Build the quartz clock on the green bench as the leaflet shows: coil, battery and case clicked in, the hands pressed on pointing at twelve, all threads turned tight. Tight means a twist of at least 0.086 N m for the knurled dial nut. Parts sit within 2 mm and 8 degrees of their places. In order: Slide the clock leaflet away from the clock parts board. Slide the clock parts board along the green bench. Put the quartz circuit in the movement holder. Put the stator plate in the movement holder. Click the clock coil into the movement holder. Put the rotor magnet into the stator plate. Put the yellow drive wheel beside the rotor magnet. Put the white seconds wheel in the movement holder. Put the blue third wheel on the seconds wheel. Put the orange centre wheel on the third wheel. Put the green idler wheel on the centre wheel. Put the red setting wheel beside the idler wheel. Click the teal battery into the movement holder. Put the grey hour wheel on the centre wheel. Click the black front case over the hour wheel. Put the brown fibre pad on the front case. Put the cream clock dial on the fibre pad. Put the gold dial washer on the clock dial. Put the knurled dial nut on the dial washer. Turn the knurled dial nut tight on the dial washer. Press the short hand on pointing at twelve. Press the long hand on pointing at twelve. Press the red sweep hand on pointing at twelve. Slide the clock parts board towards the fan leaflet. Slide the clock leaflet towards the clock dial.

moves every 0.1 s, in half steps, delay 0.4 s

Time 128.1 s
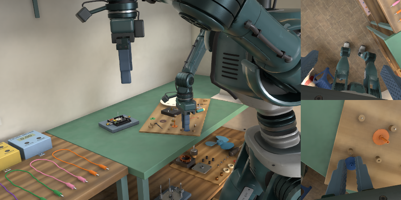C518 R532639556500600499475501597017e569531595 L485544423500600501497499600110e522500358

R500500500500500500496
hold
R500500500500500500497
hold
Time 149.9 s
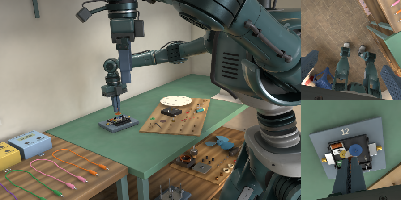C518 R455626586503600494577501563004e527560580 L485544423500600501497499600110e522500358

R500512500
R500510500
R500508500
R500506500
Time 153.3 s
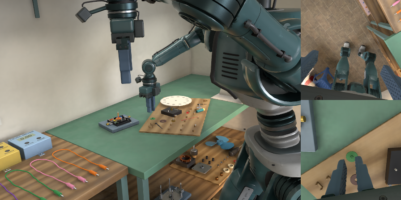C518 R494631595500600498559501581017e561540595 L485544423500600501497499600110e522500358

R499530499500498500500
R499530499
R500522500
R500512500
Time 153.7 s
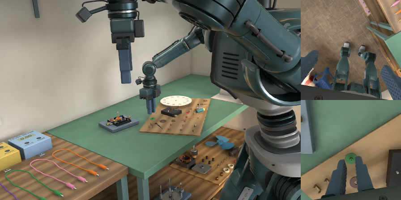C518 R495634595500600499559501581017e560541595 L485544423500600501497499600110e522500358

R500506500
hold
hold
R500500500500500500497
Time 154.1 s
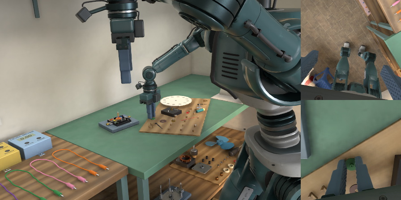C518 R495639595500600499558501581017e559544595 L485544423500600501497499600110e522500358

R500500500500500500496
hold
R500500500500500500497
hold
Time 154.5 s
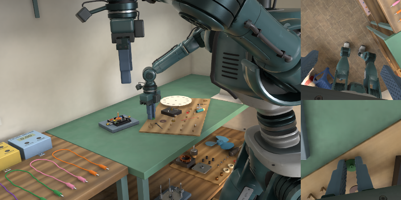C518 R495640595500600499558501581017e558545595 L485544423500600501497499600110e522500358

R500500500500500500497
hold
hold
hold
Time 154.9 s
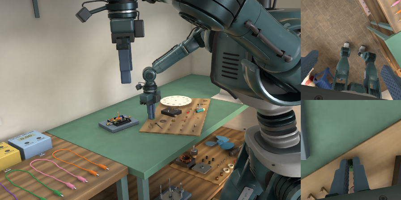C518 R495640595500600499558501581009e558545595 L485544423500600501497499600110e522500358

hold
R500484500500492500500
R500466500500478500500
R497456500500456500500
R496454499500434500500
R493452496500424500500
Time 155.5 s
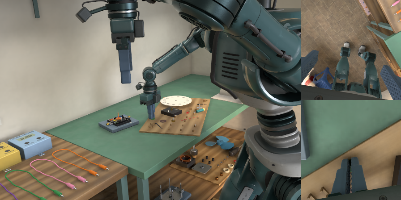C518 R495640595500600499558501581005e558545595 L485544423500600501497499600110e522500358

R490452496500422500500
R483454495500422500500
R476458491500422500500
R468468487500422500500
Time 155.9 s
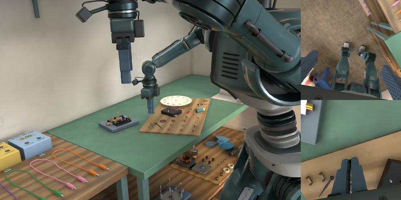C518 R494633595500600499536501593005e561540595 L485544423500600501497499600110e522500358

R461478486500422500500
R457488485500422500500
R454496482500422500500e461532492
R453500484500422500500e458530489
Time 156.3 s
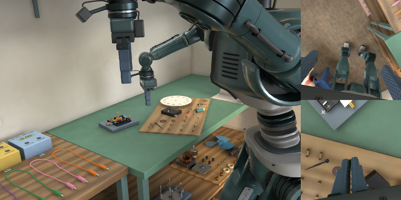C518 R490621594499600499471501596005e561539595 L485544423500600501497499600110e522500358

R453500484500422500500e460528488
R454502482500422500500
R453500484500422500500
R453502484500422500500
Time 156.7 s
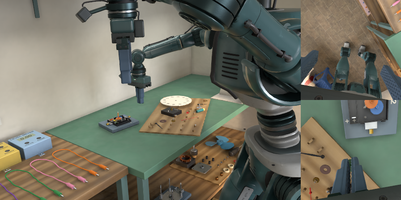C518 R483618591500600499427501569005e555545594 L485544423500600501497499600110e522500358

R454506482500422503500
R458516484500422503500
R463526488500426500500
R476538491500438500500
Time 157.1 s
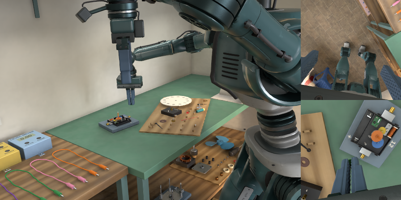C518 R471618587501600498400501509005e545551591 L485544423500600501497499600110e522500358

R488546495501456501500
R497544500501478501500
R500534500
R500518500
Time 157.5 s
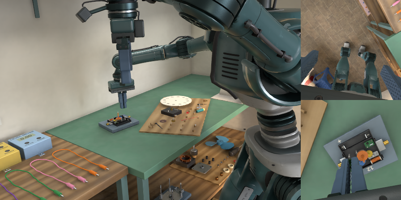C518 R462622583500600498412500453005e536557586 L485544423500600501497499600110e522500358

R500506500499500501500
hold
R501498501500500500500
hold
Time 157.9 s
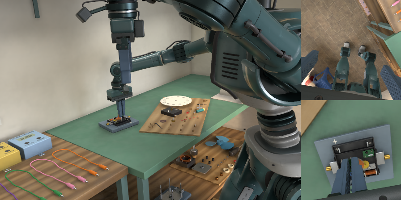C518 R460630583500600499423499436005e534560584 L485544423500600501497499600110e522500358

R500500500497500497500
R499500499496500496500
R497502500497500497500
hold
